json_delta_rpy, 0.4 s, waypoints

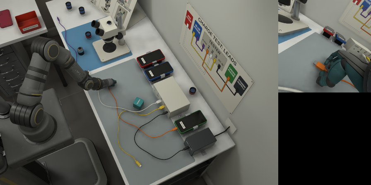R 446 189 0, 7 24 -97, 99 -16 4, 14, tips 14 21 91, 14 58 92, 5 37 62. Base. Camera 260 -598 1300, 22 45 -87, 90 -43 0

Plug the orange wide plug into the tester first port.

{"arm": {"position": {"x": 0.1, "y": 1.6, "z": -3.3}, "grip": 0.12, "thumb": {"thumb_x": 0.8, "thumb_y": 3.7, "thumb_z": -0.5}, "index": {"index_x": 0.0, "index_y": -4.0, "index_z": 0.0}, "middle": {"middle_x": 0.0, "middle_y": 0.3, "middle_z": -0.4}}, "base": {"forward": -0.2, "left": -0.1, "turn_left": 0.0}}
